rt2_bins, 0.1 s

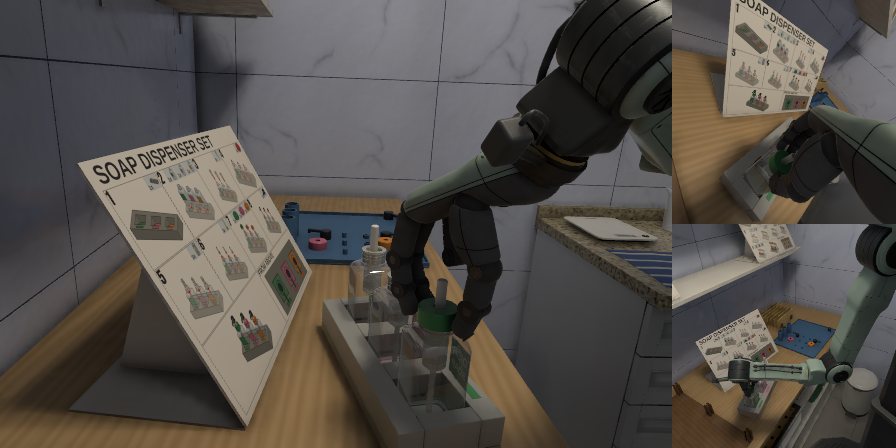R 357 342 140, 0 0 -100, 82 -57 0, 40, tips 18 26 148, 31 85 150, 8 85 149, -14 52 67. Base. Camera 295 766 341, 36 -89 -28, -92 -39 4

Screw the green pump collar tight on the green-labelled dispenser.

0 128 128 128 128 128 130 149 128 128 128 128 128 128 128 128 128 128 127 130 128 128 128
